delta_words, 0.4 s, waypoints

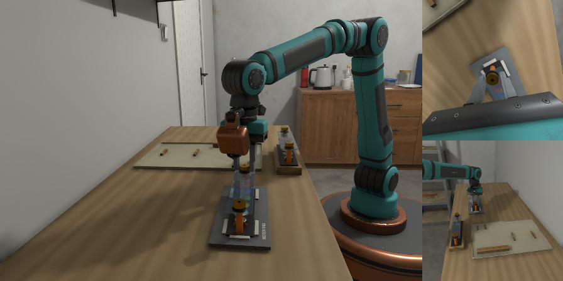R 75 276 713, 0 100 0, 91 0 -41, 32. Camera 1160, -1 27 96, 100 5 0

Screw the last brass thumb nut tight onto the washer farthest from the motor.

R away 1 ccw 59
